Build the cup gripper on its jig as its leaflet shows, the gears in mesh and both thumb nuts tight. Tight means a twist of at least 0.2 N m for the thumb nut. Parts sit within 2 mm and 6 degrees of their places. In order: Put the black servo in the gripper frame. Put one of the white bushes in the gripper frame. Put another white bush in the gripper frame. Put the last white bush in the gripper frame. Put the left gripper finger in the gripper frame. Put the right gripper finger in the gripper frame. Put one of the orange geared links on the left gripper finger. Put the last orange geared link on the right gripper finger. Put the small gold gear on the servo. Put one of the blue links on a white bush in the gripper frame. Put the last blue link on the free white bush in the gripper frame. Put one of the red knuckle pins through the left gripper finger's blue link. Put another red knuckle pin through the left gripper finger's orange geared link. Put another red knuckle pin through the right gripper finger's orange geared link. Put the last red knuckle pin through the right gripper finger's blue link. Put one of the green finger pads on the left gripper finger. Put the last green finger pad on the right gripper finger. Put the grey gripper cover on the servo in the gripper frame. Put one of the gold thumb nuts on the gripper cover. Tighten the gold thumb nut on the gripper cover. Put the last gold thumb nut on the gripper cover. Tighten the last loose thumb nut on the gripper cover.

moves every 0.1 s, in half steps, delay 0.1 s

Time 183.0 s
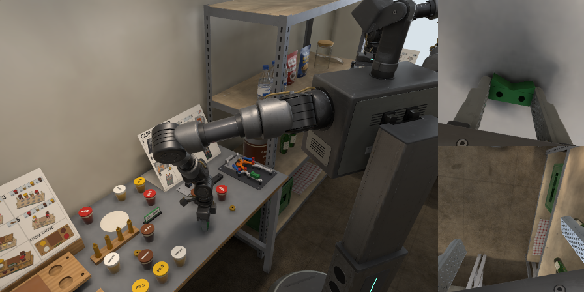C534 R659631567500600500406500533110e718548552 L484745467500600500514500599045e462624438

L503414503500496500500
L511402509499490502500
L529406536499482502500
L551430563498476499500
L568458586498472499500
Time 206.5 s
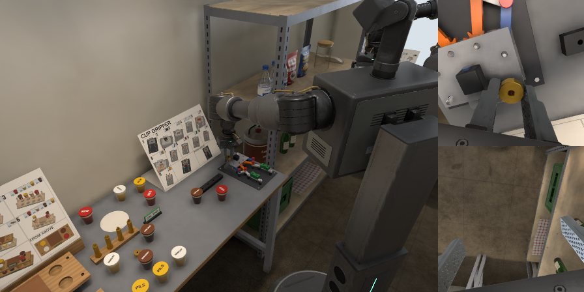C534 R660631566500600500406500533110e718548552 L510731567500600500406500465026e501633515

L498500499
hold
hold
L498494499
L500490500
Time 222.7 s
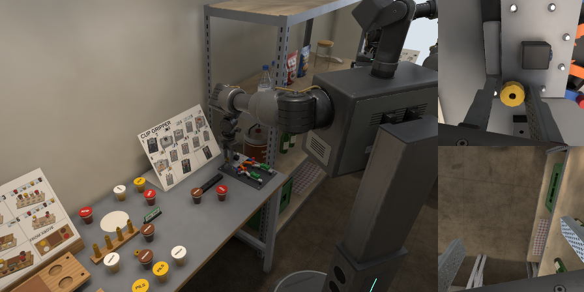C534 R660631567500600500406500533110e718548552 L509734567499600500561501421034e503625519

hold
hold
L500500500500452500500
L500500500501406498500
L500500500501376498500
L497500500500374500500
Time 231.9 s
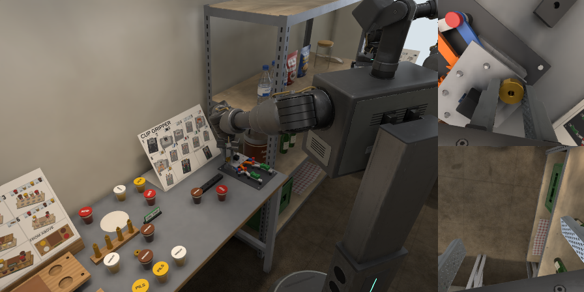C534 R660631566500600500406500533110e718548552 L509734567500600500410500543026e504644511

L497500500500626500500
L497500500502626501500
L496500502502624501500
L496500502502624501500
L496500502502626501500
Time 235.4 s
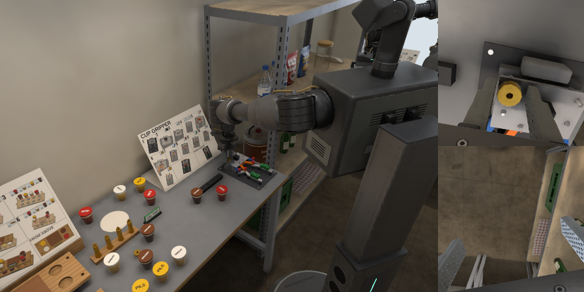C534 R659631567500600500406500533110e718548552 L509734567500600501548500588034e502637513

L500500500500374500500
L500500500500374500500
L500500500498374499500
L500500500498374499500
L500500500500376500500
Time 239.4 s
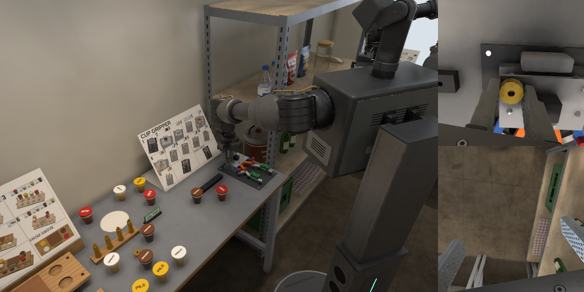C534 R660631566500600500406500533110e718548552 L510734566500600500579500561026e502635514

L498500506500542500500
L498500506500542500500
L498500506503542500500
L498500506503542500500
L498500506503542500500
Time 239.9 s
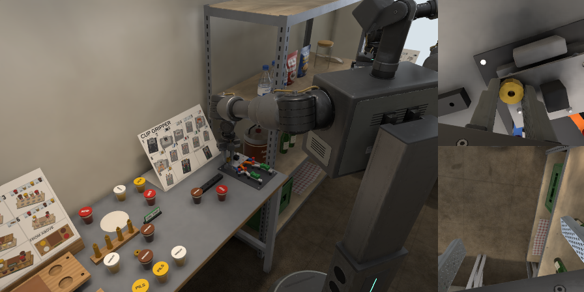C534 R660631566500600500406500533110e718548552 L509734566500600500596500529026e502633515

L498500506502542501500
L498500506502542501500
L499500504502542501500
L500500503500544500500
L499500502500542500500
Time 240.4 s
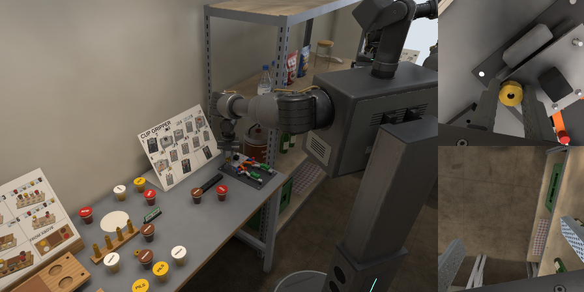C534 R660631567500600500406500533110e718548552 L509734567500600500600500494025e502631516

L500500500500542500500
L500500500500542500500
L499500502500542500500
L497500500500534500500
L500500500500498500500
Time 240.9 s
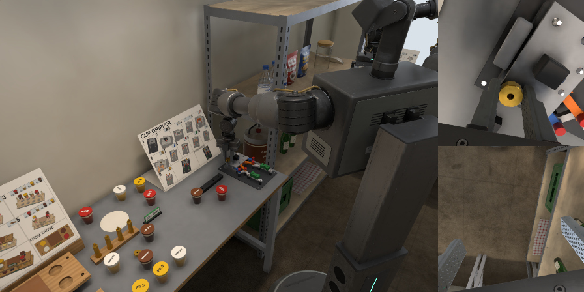C534 R660631567500600500406500533110e718548552 L510734567500600500591500458025e503628518

hold
hold
hold
hold
L500500500500506500500
L498500499500514500500
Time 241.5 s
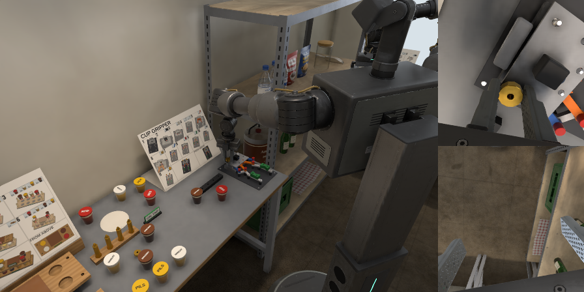C534 R660631567500600500406500533110e718548552 L510734567500600500593500463025e503629518

L498500499500522500500
L498500499500522500500
L498500499500516500500
hold
hold
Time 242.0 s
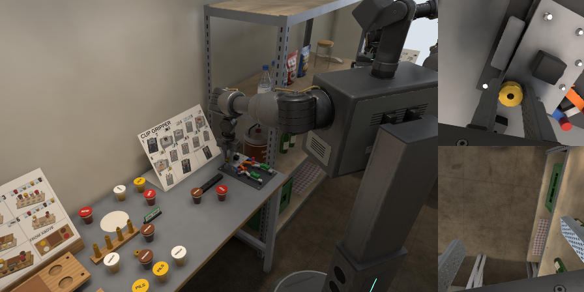C534 R660631567500600500406500533110e718548552 L510734567500600500588500452025e503628518

L500500500500502500514
L500500500500502500506
hold
L500500500
L500496500500500500509
L498476499500496500500
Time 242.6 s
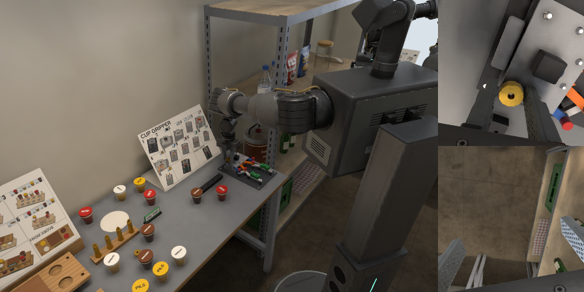C534 R659631567500600500406500533110e718548552 L509734567500600500587500451031e503628518

L494452489500490500500
L472442456500478500500
L450448421500466500500
L431466394500458500500
L423480384500454500500
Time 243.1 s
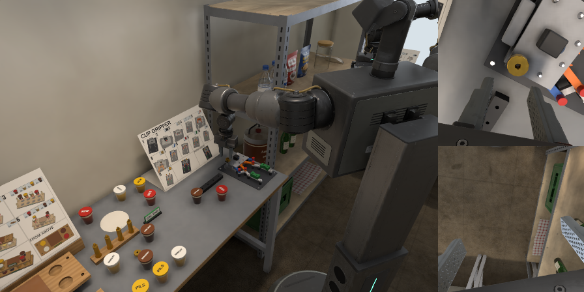C534 R660631567500600500406500533110e718548552 L505725560500600500593500463040e491621511

L421494377498452499500
L424498380498452499500
L423500379498452499500
L423498382500452500500
L423500379500452500500e453488384
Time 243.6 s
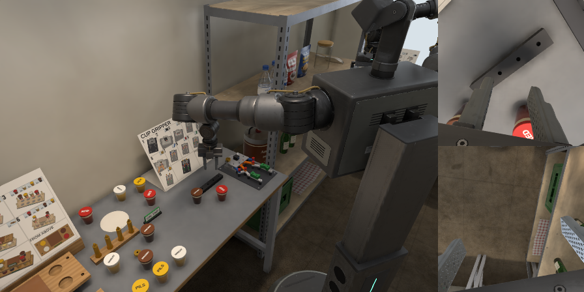C534 R659631567500600500406500533110e718548552 L486722531500600500600500502040e470619483

L423500379500454500500e461482383
L423500379498454499500
L423500382498454499500
L423500382500452500500
L422500380500452500500
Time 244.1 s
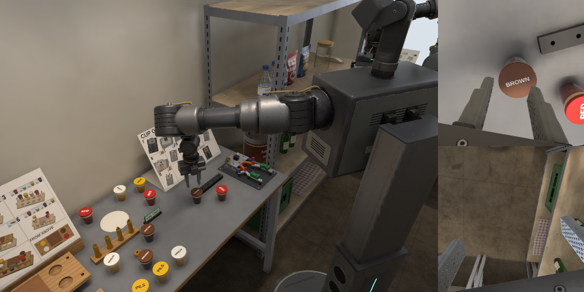C534 R659631567500600500406500533110e718548552 L466722499500600500590500544040e460614448

L423500382500454500500
L423500379500454500500
L423500382500454500500
L423498382499452502500
L423500382499452502500
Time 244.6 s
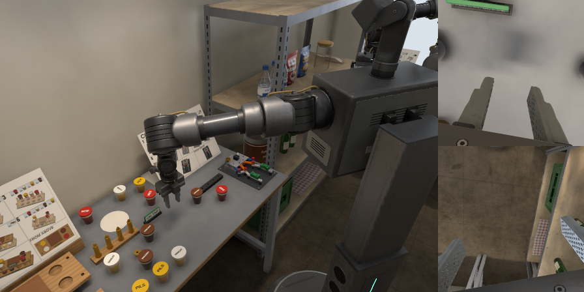C534 R659631566500600500406500533110e718548552 L448722473500600500568500573040e461611429

L423500382500452500500
L423504379500454500500
L426508384500456500500
L432520395499458502500
L444528416499464502500
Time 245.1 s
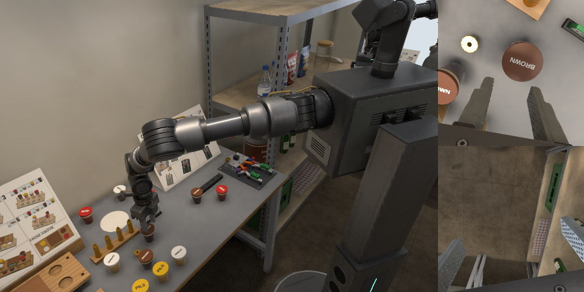C534 R659631566500600500406500533110e718548552 L430723444500600500534500594040e463608417

L465538446500474500500
L483540474500486500500
L495528493500494500500
hold
L501500498
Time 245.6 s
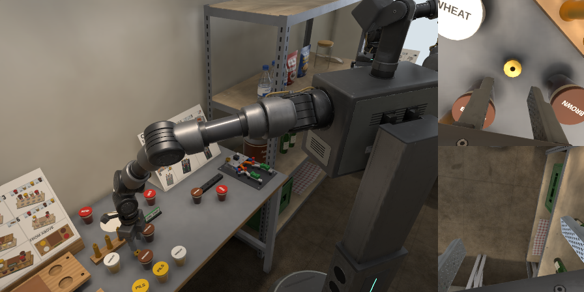C534 R659631567500600500406500533110e718548552 L422731431501600500515500599040e463613421

hold
hold
L497518503500500503500
L493538505
L493552505
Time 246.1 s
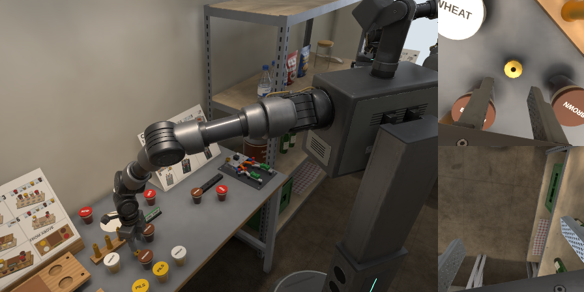C534 R660631566500600500406500533110e718548552 L422733432500600500515500599040e462615423

L495554503e500548540
L499544502e501538533
L502532501
L500518497
L501512498
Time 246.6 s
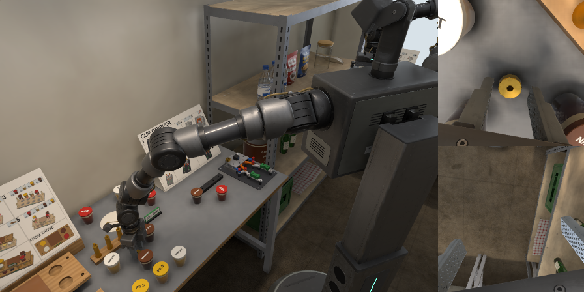C534 R659631567500600500406500533110e718548552 L421743432500600500515500599040e463623429

hold
hold
L500502500
L500502500500500500476
hold
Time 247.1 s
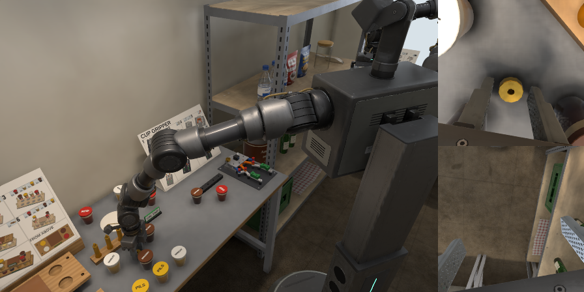C534 R659631567500600500406500533110e718548552 L421745432499600500515500599040e463625430

hold
hold
hold
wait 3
L500476500
L502448501
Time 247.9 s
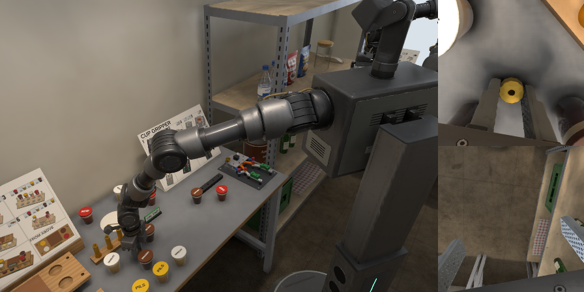C534 R659631567500600500406500533110e718548552 L421745432499600500515500599025e463625430

L503412503500496500500
L512396513500490500500
L532404542500480500500
L555428577500474497500
L569458603500470497500
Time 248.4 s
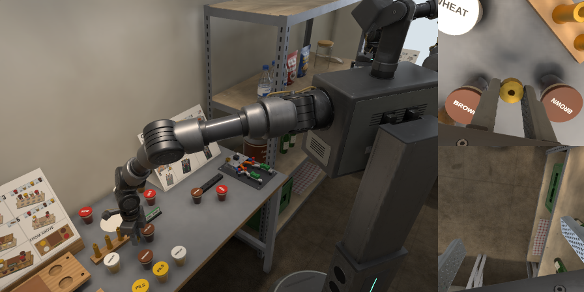C534 R660631566500600500406500533110e718548552 L425725437498600500506500600025e463608416

L574478613500468497500
L577494616500468500500
L577498616500468500500
L577500616500468500500
L578498614501466498500
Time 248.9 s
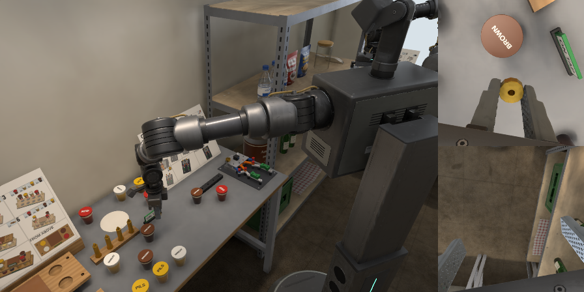C534 R659631567500600500406500533110e718548552 L442721464499600500480500598025e461609425

L578500614500466500500
L577500613500468500500
L577500616500468500500
L577500613501468498500
L577500613500468500500
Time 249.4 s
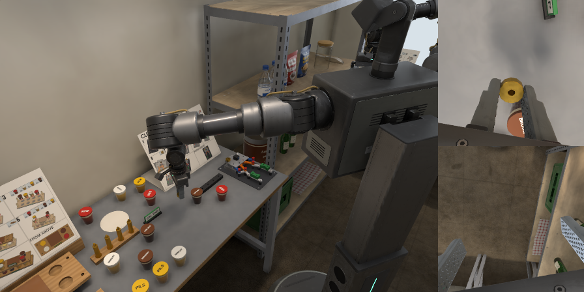C534 R659631567500600500406500533110e718548552 L459721489499600500456499590025e460614440

L575500611500468500500
L575500611500468500500e521520612
L577500613500468500500
L577500613500468500500
L577500613500468500500
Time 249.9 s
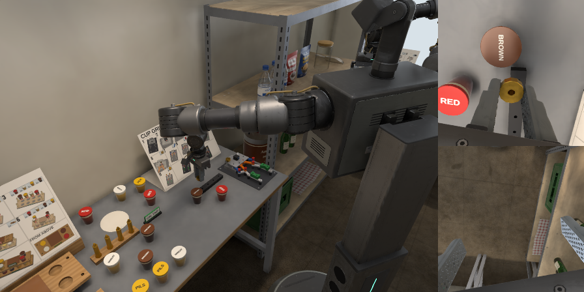C534 R659631567500600500406500533110e718548552 L477721517499600500434499575025e464620467

L577500613500468500500e553514613
L577500613500468500500e561510612
L577498613500468500500e569510609
L577498613502468501500e577516603
L577500613502468501500e587514601
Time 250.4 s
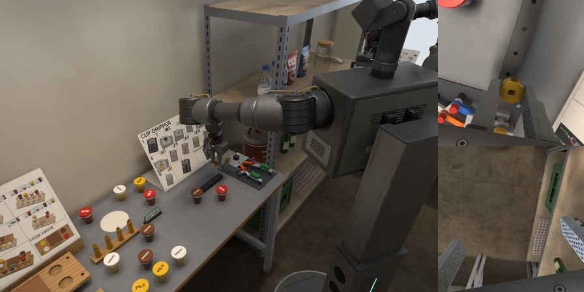C534 R659631567500600500406500533110e718548552 L496721544500600500416500554025e478624494

L578502614502468501500
L575504611502468501500
L575510609500470500500
L566522598500472500500
L555532580502476501500
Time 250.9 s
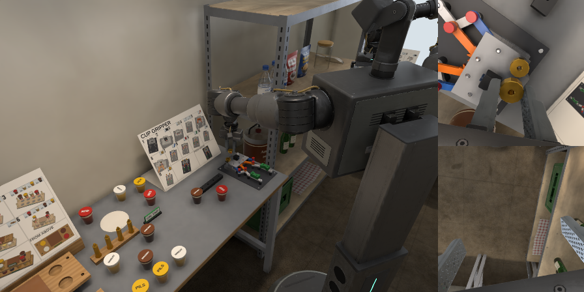C534 R659631567500600500406500533110e718548552 L516722574500600499404500527025e511629523

L531538549502482501500
L514536526502488501500e599524526
L501524508e556516509
L499510504e521506500
L497502500e503502497
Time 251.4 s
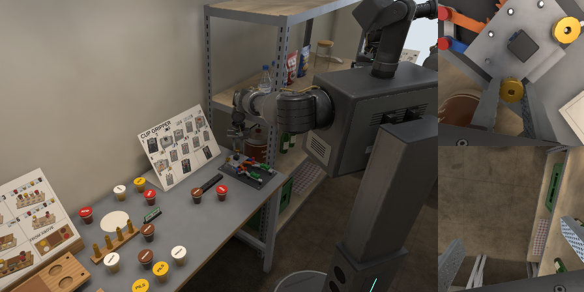C534 R660631567500600500406500533110e718548552 L523730583499600499401500516025e531633529

Le498500499
Le500500500
Le500500497
hold
hold
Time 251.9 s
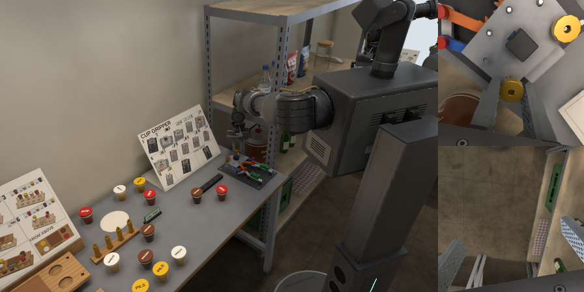C534 R660631567500600500406500533110e718548552 L522730583499600500401499516025e532634529

hold
hold
L504500498
L504502498
L504504498
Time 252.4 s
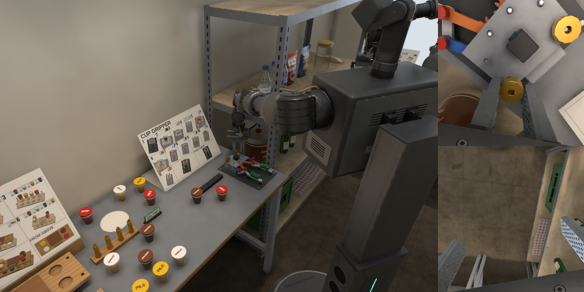C534 R659631567500600500406500533110e718548552 L523730583499600500401499516025e531634529

L501508498
L500508500
L500510500
L500510500
L500508500
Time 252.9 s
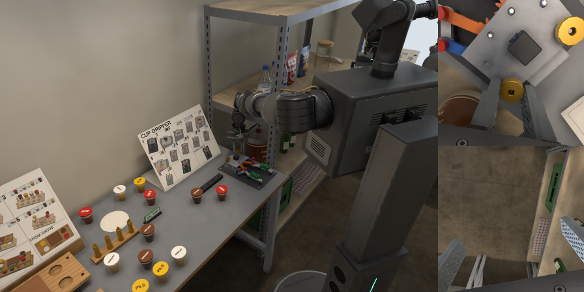C534 R659631567500600500406500533110e718548552 L523732583499600500401500516025e535636529

L500504500
hold
hold
hold
L500500500500546500500e486496498
L500502500500594500500e486496498
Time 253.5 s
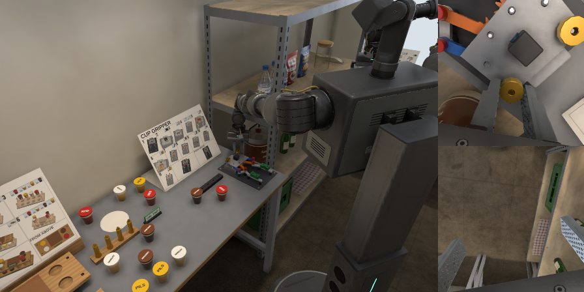C534 R659631567500600500406500533110e718548552 L523733583499600500401499516025e536636529

L500502500500622500500e487496497
L498502499500624500500e498500499
L497502500500624500500e503502500
L497502500500624500500e503504500
L497502500500626500500e500502500
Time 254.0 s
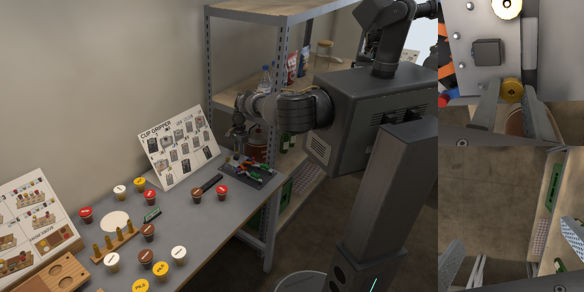C534 R660631566500600500406500533110e718548552 L523733583499600500461500592025e534636529

L496502502500626500500e500502500
L497502503500624500500e497498500
L497500503500626500500
L496500505500626500500
L496500505500622500500
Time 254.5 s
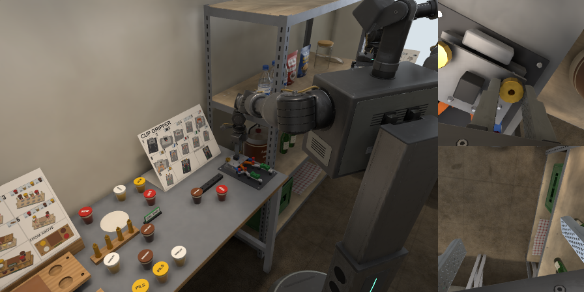C534 R660631566500600500406500533110e718548552 L523733582500600500552500585025e532635529

L496500505500598500500
L498502506502570501514
L498502506502538501509
hold
hold
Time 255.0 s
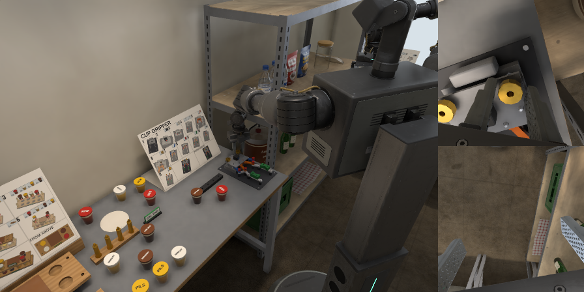C534 R660631566500600500406500533110e718548552 L523733583499600500596500528039e528631529

L500498500500500500500
hold
hold
hold
L500500500
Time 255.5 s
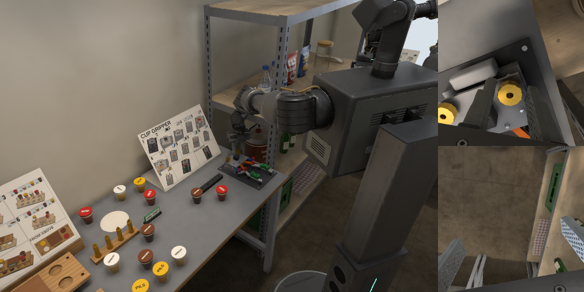C534 R660631566500600500406500533110e718548552 L523733583499600500596501527034e529631529

hold
hold
hold
L500500500500456500500
L500500500500410500500
